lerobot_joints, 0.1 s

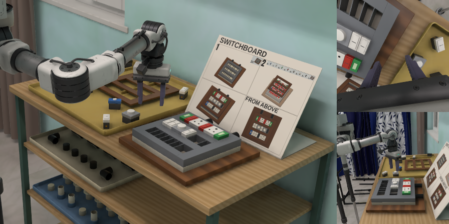R joints 93 86 -82 109 89 -99 -21, 608 -297 117, 0 0 -100, -60 80 0, 57. Torso joints 643. Base. Camera -545 -1455 818, 66 62 -41, 70 -71 5
{"j1.pos": 93.0, "j2.pos": 86.4, "j3.pos": -82.0, "j4.pos": 109.4, "j5.pos": 89.1, "j6.pos": -98.5, "j7.pos": -20.8, "grip.pos": 52, "t1.pos": 643.0, "forward.pos": 0.0, "left.pos": 0.0, "turn_left.pos": 0.0}

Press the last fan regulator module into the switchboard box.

{"j1.pos": 91.5, "j2.pos": 85.5, "j3.pos": -81.7, "j4.pos": 113.2, "j5.pos": 89.5, "j6.pos": -99.0, "j7.pos": -5.5, "grip.pos": 52, "t1.pos": 642.9, "forward.pos": 0.1, "left.pos": 0.0, "turn_left.pos": 0.0}
